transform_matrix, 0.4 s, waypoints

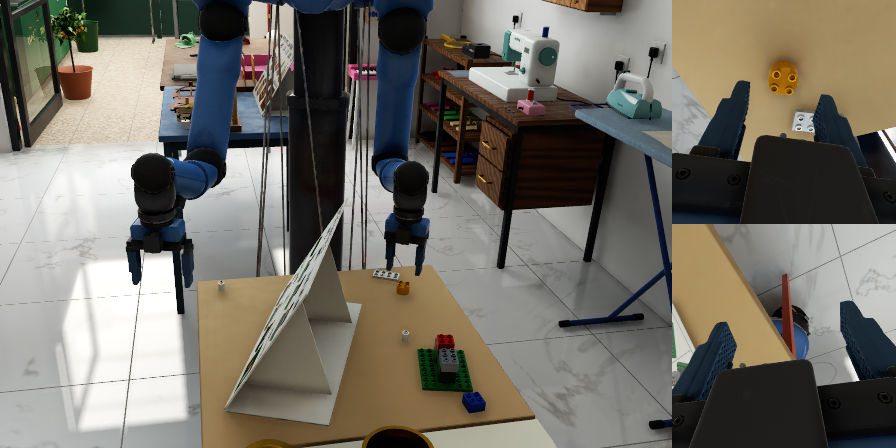R 591 -244 153, 0 0 -100, 0 -100 0, 94. L 327 249 70, 0 0 -100, -26 -97 0, 58. Base. Camera 1767 166 825, -91 -5 -41, -7 100 2
right matrix: 1.000 0.000 0.000 0.591 0.000 -1.000 0.000 -0.244 0.000 0.000 -1.000 0.153; gripper: 0.094
left matrix: 0.966 -0.259 0.002 0.327 -0.259 -0.966 -0.003 0.249 0.002 0.002 -1.000 0.070; gripper: 0.058
base: 0.000 0.000 0.000

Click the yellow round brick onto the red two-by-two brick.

right matrix: 1.000 0.000 0.000 0.591 0.000 -1.000 0.000 -0.244 0.000 0.000 -1.000 0.152
left matrix: 0.966 -0.259 0.002 0.327 -0.259 -0.966 -0.003 0.250 0.002 0.002 -1.000 0.022
